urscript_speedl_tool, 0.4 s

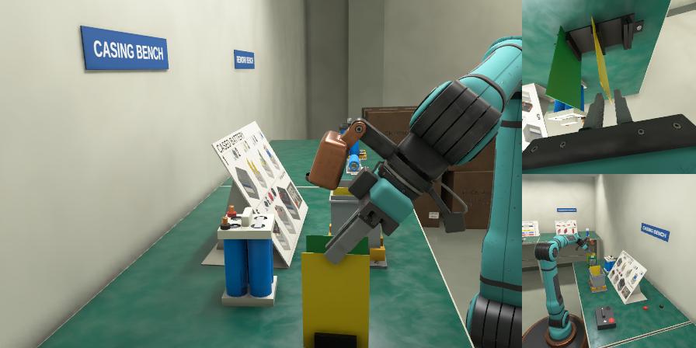R 93 242 585, -63 76 12, -19 0 -98, 18. Camera 403, -1 22 98, 100 4 0

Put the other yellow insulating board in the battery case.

speedl(in_tool([0.000, -0.001, -0.001, 0.00, 0.00, 0.00]), a=5)
rq_move(212)
